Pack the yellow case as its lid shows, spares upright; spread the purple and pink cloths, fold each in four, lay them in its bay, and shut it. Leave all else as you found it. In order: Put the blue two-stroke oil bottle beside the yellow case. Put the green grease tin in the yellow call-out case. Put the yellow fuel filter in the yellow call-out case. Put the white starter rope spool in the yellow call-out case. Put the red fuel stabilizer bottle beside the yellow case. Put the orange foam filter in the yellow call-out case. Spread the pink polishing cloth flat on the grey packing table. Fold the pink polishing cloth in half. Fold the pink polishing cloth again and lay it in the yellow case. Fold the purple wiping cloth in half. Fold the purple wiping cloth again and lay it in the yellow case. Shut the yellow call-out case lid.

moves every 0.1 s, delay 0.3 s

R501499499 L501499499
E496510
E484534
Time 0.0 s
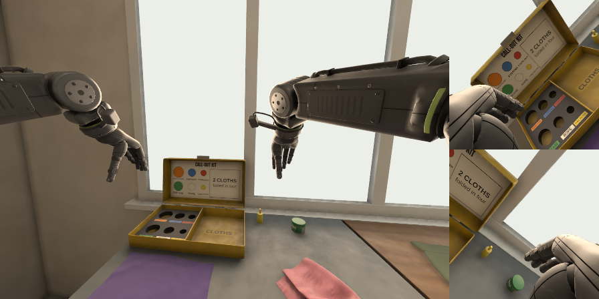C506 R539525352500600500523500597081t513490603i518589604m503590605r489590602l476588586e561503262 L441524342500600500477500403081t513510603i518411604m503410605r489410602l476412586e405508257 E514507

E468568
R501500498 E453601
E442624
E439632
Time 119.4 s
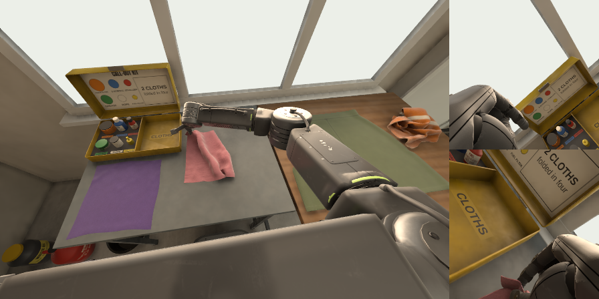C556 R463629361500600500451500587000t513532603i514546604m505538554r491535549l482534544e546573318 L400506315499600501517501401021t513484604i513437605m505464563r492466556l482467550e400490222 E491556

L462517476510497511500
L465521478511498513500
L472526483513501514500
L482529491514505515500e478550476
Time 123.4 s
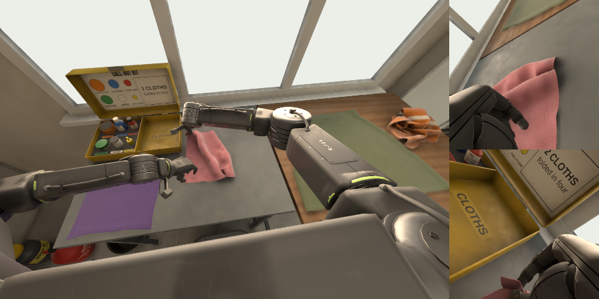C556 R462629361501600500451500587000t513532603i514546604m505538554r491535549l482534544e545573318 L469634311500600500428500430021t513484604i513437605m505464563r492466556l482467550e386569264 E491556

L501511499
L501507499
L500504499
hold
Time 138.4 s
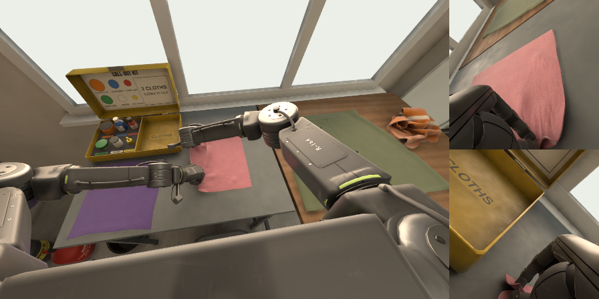C556 R464644354500600500480500598000t513532603i514547604m506538555r491535549l482534544e538570318 L476644308500600500420500440000t512468605i514456606m505463554r491464549l482465544e392570273 E491556

R500501504t500490500i500509500r500499502 L497501497t500510499i500487497m500500501
R500501504r500500502 L498501497
R501501503i500506500 L498500497i500502500
R501500503i500503500r500501501 L498499497t501501500i500506502
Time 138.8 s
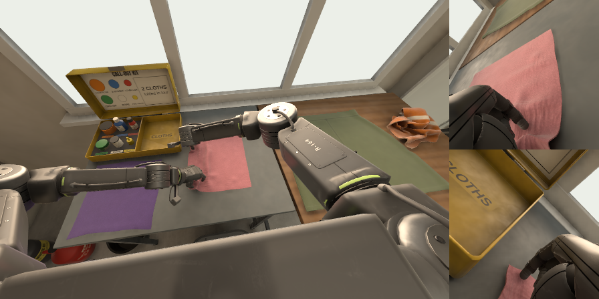C556 R464644356500600500480500598025t512514604i512565605m506537562r492533554l482533549e537570317 L475644307500600501420500440028t512489604i512432605m505463562r491466555l482467549e391570271 E491556

R501498502t501507500i501494500 L499497497t501489500i501511501r500500499
R501496501t501521497i502481497m500500498r500501498l500500498 L500496498t502476497i502520498m500500498r500500497l500500498
R501496500t500504500i500497500m499500500r500500501l500499500 L500496499t503465491i504529491m500500497
Rt500509499i500491499m500500499r500500499 Lt499506501i499493501m500500501r500500501l500500501
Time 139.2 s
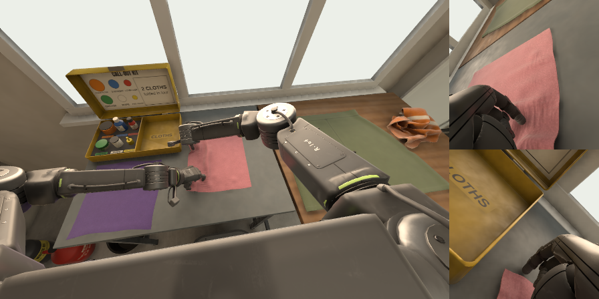C556 R464644357500600500480500598033t513508604i512571605m506537562r492533555l482533550e537570317 L474644306500600500420500440032t512492604i513431604m505464562r491466556l482467550e390570270 E491556

Rt499492501i499507501m500500501r500500501l500500501 Lr500500502
L501499499t498520503i496481503
R501499499 Lt500508500i499494500
Lt500502500i500499500
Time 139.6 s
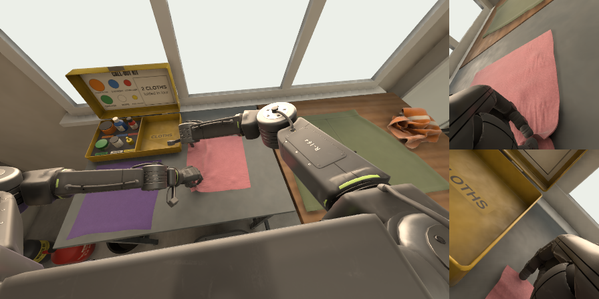C556 R464643358500600500480500598017t513519604i513560605m505537562r492534555l482532550e537570317 L474643305500600500420500440000t514468601i516451602m505464560r492466554l482467549e390569270 E491556

hold
hold
L503500499e502497505
Le502497505
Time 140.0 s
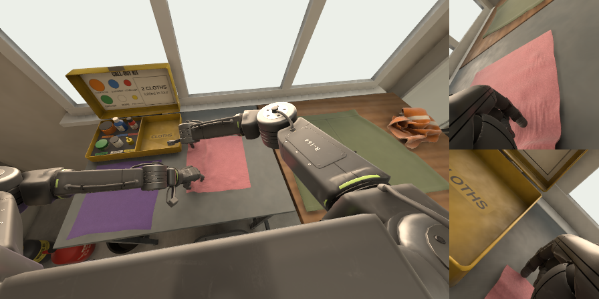C556 R464643358500600500480500598025t512513604i513565605m505537562r492534555l482533550e537570317 L474643305500600500420500440026t513487604i513434605m505464562r491466555l482467550e390569270 E491556

hold
L502499500
hold
hold
hold
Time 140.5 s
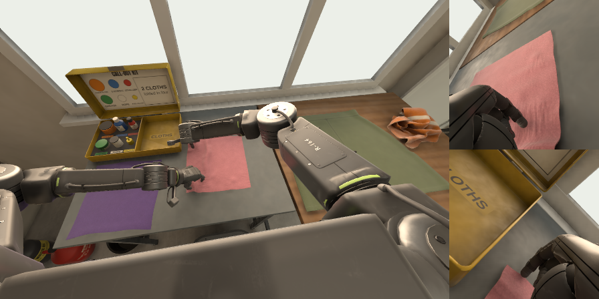C556 R464643358500600500480500598025t512513604i513565605m505537562r492534555l482533550e537570317 L474643305500600500420500440026t513487604i513434605m505464562r491466555l482467550e390569271 E491556

R501486499500499500500e503489503 L501486499
R503473499500498500500e506481507 L502474499500501500500
R507468500500492500500 L506469498500503500500
R512473501500486500500 L510474498500505500500
R516484502500480500500 L514484498500506500500
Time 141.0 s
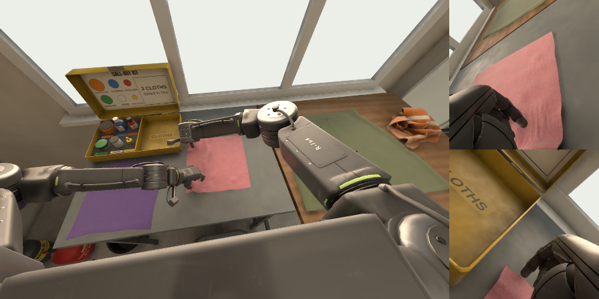C556 R464641358500600500479500598025t512513604i513565605m505537562r492534555l482533550e537569317 L474641305500600500420500440026t513487604i513434605m505464562r491466555l482467550e390568271 E491556

R518492503500478500500 L515493498500506500500
R518498503500477500500 L515498498500507500500
R518500502500477500500 L515500498499507500500
R518500502500476501500e524492502 L515500498500507500500
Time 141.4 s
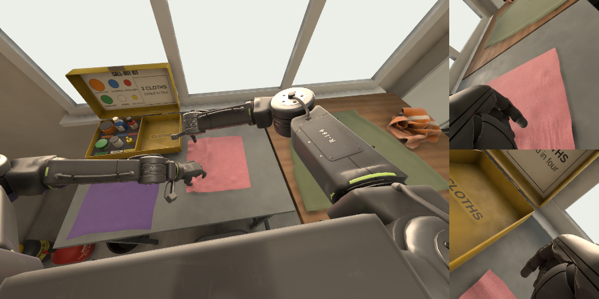C556 R467633358500600500463500593025t512513604i513565605m505537562r492534555l482533550e545562321 L477632305500600501417500444026t513487604i513434605m505464562r491466555l482467550e390563273 E491556

R518500502500476500500 L515500498500507500500
R519500502500477500500 L515500498500507500500
R518500502499477500500 L515500498500507500500
R518499502499477500500 L515500498500507500500
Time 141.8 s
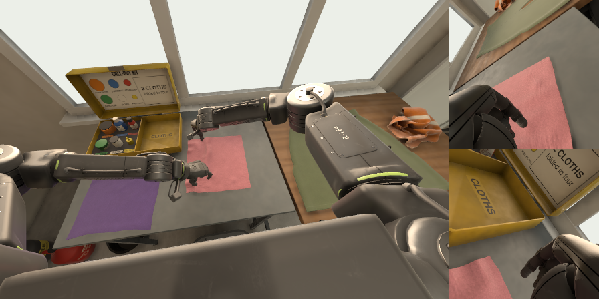C556 R473633359500600500439500579025t512513604i513565605m505537562r492534555l482533550e554560322 L482632305500600500413500451026t513487604i513434605m505464562r491466555l482467550e393562277 E491556

R518499503500477500500 L515500497500506500500
R518499503500477500500 L515500497500506500500
R518500503500477500500 L515500497500507500500
R518500502500477500500 L515500498500507500500
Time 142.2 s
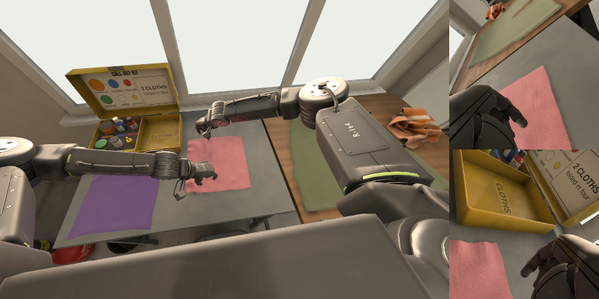C556 R479633360500600499420501559025t512513604i513565605m505537562r492534555l482533550e560556322 L487633305500600500409500459026t513487604i513434605m505464562r491466555l482467550e397562282 E491556

R517500502500476500500 L515501498500507500500
R517502501500476501500 L514503498500506500500
R516506501500478501500 L513507498500506500500
R512516500501484501500e499521496 L509516498500505500500
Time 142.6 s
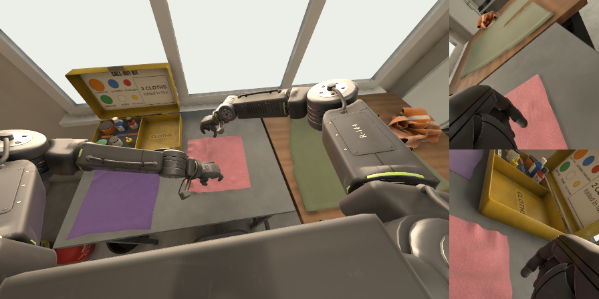C556 R485633362501600500407501536025t512513604i513565605m505537562r492534555l482533550e565557321 L492633304500600500406500466026t513487604i513434605m505464562r491466555l482467550e401561286 E491556

R507525500501490500500 L506524498
R503526499 L502526499
R501521499 L501522499
R500514499 L500515499
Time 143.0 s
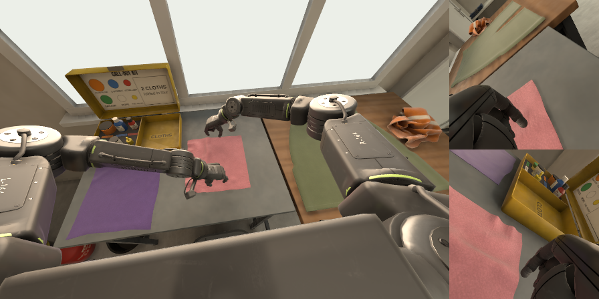C556 R490636363500600500401500513025t512513604i513565605m505537562r492534555l482533550e568565319 L496636304500600500404499472026t513487604i513434605m505464562r491466555l482467550e405562289 E491556

R500509499 L500509499
R500505499 L500505498
hold
Rt501500500
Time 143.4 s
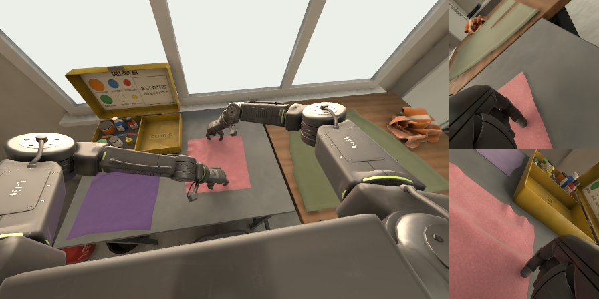C556 R490644363500600500401500510025t512513604i513565605m505537562r492534555l482533550e566570318 L496644304500600500404500473026t512487604i513434605m505464562r491466555l482467550e407567289 E491556

hold
Lt502500500
hold
Rt501505500i500496500 Lt501495500i500505500
hold
Ri500496500 L500502500
Rt500504500i500496500 Lt501496500i501505500
Rt500504500i500496500 Lt501496500
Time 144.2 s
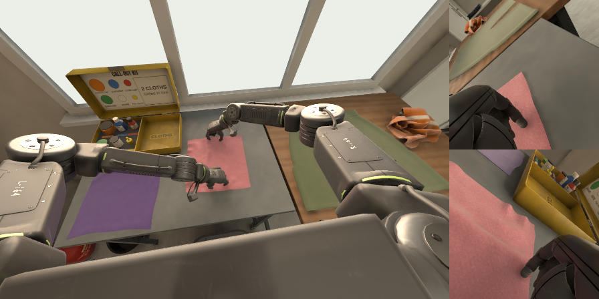C556 R490644364500600500401500511025t512513604i513565605m505537562r492534555l482533550e565571319 L496644304500600500404500473026t512487604i512435605m505464562r491466555l482467550e407568289 E491556

Rt500504500i500496500 L499503499i500505500
Rt500504500i500496500 Lt500496500
Rt500504500i500496500 Li500504500
Rt500504500i500496500 Lt501496500i501505500
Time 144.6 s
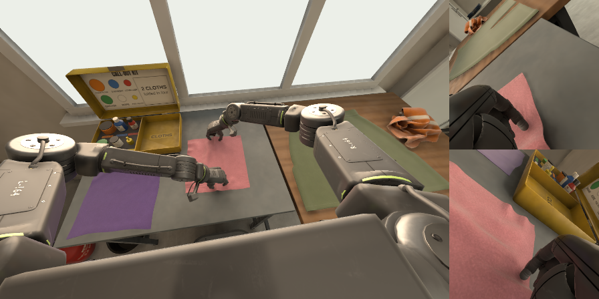C556 R490644364500600500401500511020t512517604i512561605m505537562r492534555l482533550e565571319 L496644304500600500404500473020t512484604i513439605m505464562r491466555l482467550e407568290 E491556

Rt500504500i500496500 Lt501496500
Rt500505500i500495500 Lt501496500i501505500
Rt500505500 Lt500496500i500505500
Rt500505500i501495500 Lt500496500i500505500
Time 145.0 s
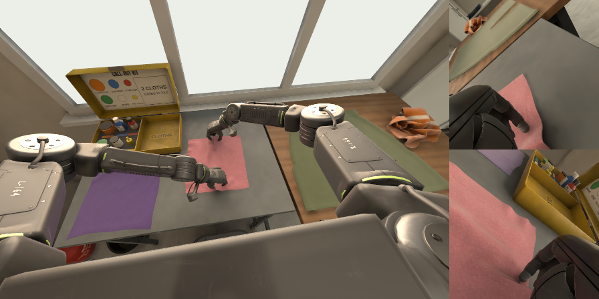C556 R490644364500600500401500511015t512520604i512558605m505537562r492534555l482533550e565571319 L496644304500600500404500473016t512481604i512442605m505464562r491466555l482467550e407568289 E491556

Rt500505500i501495500 Lt500496500i500505500
Rt500505500i501495500 Lt501496500i501506500
Rt499505500i500495500 Lt501496500i501506500
Rt499506500i500495500 Lt500495500i501507500
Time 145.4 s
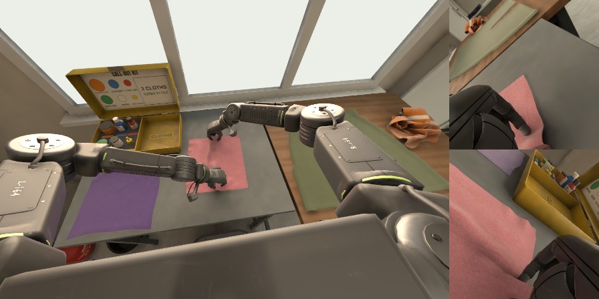C556 R490644364500600500401500511008t513524605i513553605m505537562r492534555l482533550e565571319 L496644304500600500404500473010t512477604i513447606m505464562r491466555l482467550e407568290 E491556

Rt499506500i500495500 Lt500495500i501507499
Rt499507500i501494500 Lt500495500i500502499
Rt499508499i501494499 Lt500495500
Rt499502499i501493499 Lt500494500
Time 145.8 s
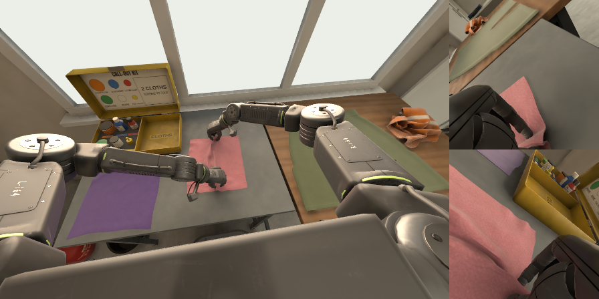C556 R490644364500600500401500511002t513528605i513548606m505537562r492534555l482533550e565571319 L496643304500600500404500473004t512474605i513450606m505464562r491466555l482467550e407568290 E491556

Ri501494498 Lt500494500
Rt499505498i500497499 Lt501496499i501505499
Rt500512497i501494498m500500499r500500499l501500499 Lt502491497i502510497m500500498r500500499l501500499
Rt500515496i501493497m500500497r500500497l501500498 Lt502491497i502511497m500500497r500500497l501500498
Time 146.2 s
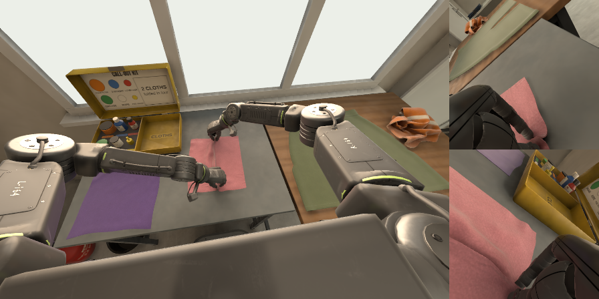C556 R490644364500600500401500511000t513531606i514545606m505537562r492534555l482533550e565571319 L496643304500600500404500473000t512470605i513451606m505464563r491466555l482467550e407568290 E491556

hold
Ri501492497m500500497r500500498l501500498 Lm500500497l500500498
Rt500514496m500500497r500500498l500500498 Lr500500498l500500498
Rr500500498 Lt501491497m500500497r500500498
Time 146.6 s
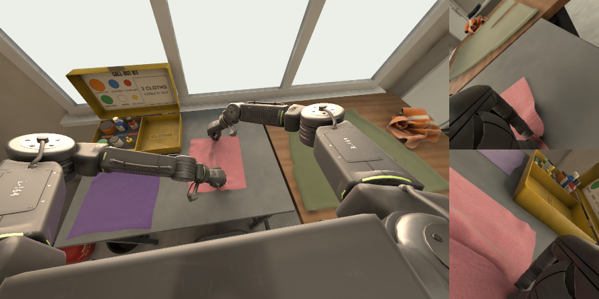C556 R490644364500600500401500511000t513530606i514543605m505537561r492534554l482533549e565571319 L496644304500600500404500473000t512467605i514454606m505463561r492466554l482467549e407568290 E491556

Rm500500497r500500498l500500498 Lr500500498l501499498
Rr500500498 Lm500500497r500500498
Rm500500498l500501498 Ll500499498
R501501499t500515496m500501499r500501498 L500501500m500499498r500499498
R504490500 L503489500e502491504
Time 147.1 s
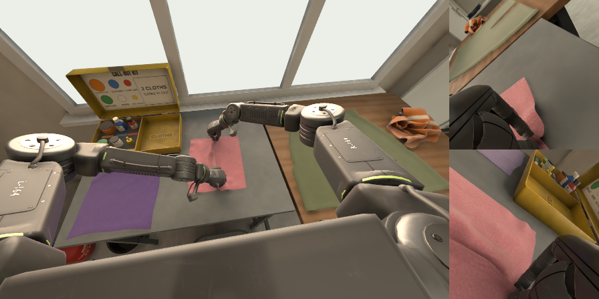C556 R490644364500600500401500511000t513530606i514543605m505537556r492534551l482533546e565571319 L496644304500600500404500473000t512467605i514455606m505463556r492466551l482466546e407568290 E491556

R509475500i501491497l500501499 L508475500e503481508
R517458501r500501499 L517458501r500499499
R527449500 L526449501
R539448501e537470496 L538449502
R548452502 L547453502
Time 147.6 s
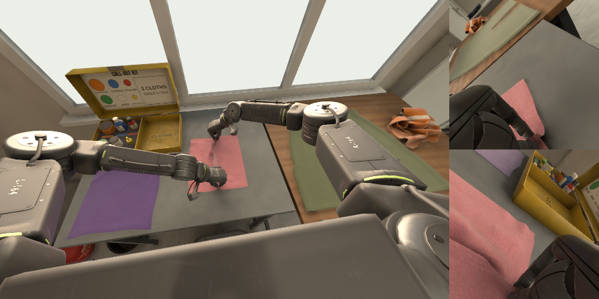C556 R491641363500600500401500511000t513531606i514543605m505538555r492535549l482534544e567568318 L497640304500600500404500473000t512468605i514455606m505462554r492465549l482466544e408565290 E491556

R554456504499500500500 L553457504
R556459504 L555459504500500499500
R554459504 L554459504
R545463503e527484487 L545463502
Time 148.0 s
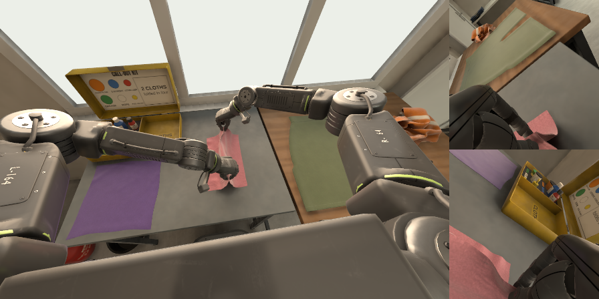C556 R503624364500600501401500511000t513532606i514544606m505538555r492535548l482535543e580558318 L508624305500600500404499473000t512467605i514455606m505462554r492465548l482466544e415557297 E491556

R512482500e506491497 L511482499e510489504
R475503496e483501510 L474504496e475499492
R446519494e466507517 L445520495e452505484
R434524493e455510521 L434525494
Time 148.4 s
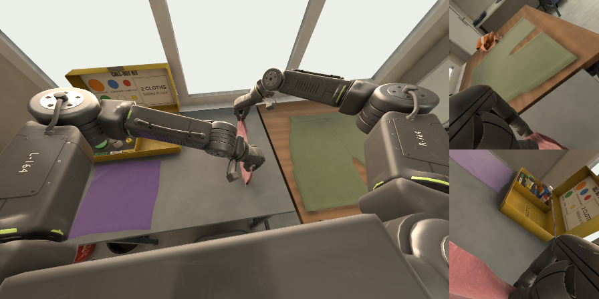C556 R522609366499600500401499511000t513532606i514544606m505538555r492535548l482535543e593551312 L528608307500600499404500473000t512467605i514455606m505462554r492465548l482466544e431549303 E491556

R433523493e452511519 L433524493
R435522492e450512516 L436523492
R439525492e447515514 L439526491
R442530492 L442531492
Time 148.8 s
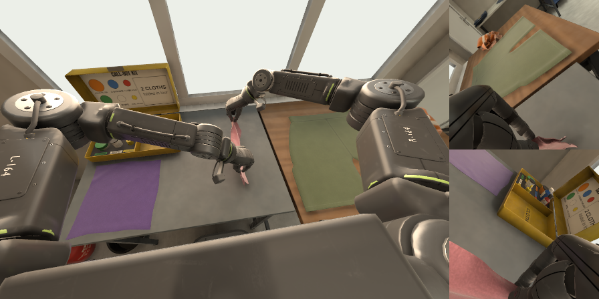C556 R508614365500600499401500511000t513532606i514544606m505538555r492535548l482535543e585553316 L514613306501600500404501473000t512467605i514455606m505462554r492465548l482466544e419550299 E491556

R445535493 L446536493
R449538494 L449539494
R454539495 L454539495
R459537495 L460537495
